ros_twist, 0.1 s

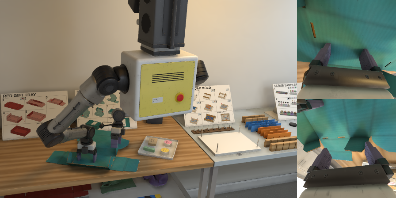R 358 60 85, -21 14 -97, 81 -53 -25, 93. L 372 233 15, 0 0 -100, -55 -84 0, 80. Base. Camera -1192 662 985, 83 -43 -34, -44 -90 5

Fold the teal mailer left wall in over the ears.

right_twist: {linear: {x: -0.078, y: 0.046, z: 0.038}, angular: {x: 0.00, y: 0.00, z: 0.00}}
right_gripper: {position: 0.092}
left_twist: {linear: {x: 0.000, y: 0.000, z: 0.000}, angular: {x: 0.00, y: 0.00, z: 0.00}}
left_gripper: {position: 0.080}
cmd_vel: {linear: {x: 0.000, y: 0.000}, angular: {z: 0.00}}
